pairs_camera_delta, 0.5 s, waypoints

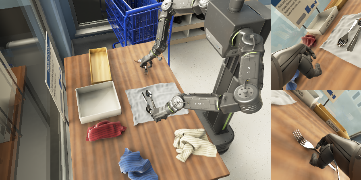R 80 -162 1637, 4 67 74, -100 9 -3, 9, tips 14 24 90, 15 54 91, 5 37 62, -8 34 56, -17 33 50. L 129 159 1211, 3 68 74, 100 5 -8, 10, tips 14 -24 91, 15 -55 92, 5 -37 62, -8 -34 55, -17 -33 49. Base. Camera 1906, -3 -67 -74

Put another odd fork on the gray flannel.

R: position x=-1 y=+2 z=+2 rotation rx=+0.0 ry=+0.0 rz=+0.1 grip=-7 thumb thumb_x=+0 thumb_y=+5 thumb_z=+0 index index_x=+0 index_y=-5 index_z=+0 middle middle_x=+0 middle_y=+0 middle_z=+0 little little_x=+0 little_y=+0 little_z=+0 | L: position x=+0 y=+0 z=+0 rotation rx=+0.1 ry=+0.0 rz=+0.0 grip=-1 thumb thumb_x=+0 thumb_y=+0 thumb_z=+0 index index_x=+0 index_y=+0 index_z=+0 middle middle_x=+0 middle_y=+0 middle_z=+0 little little_x=+0 little_y=+0 little_z=+0 | base forward=+0 left=+0 turn_left=+0.0
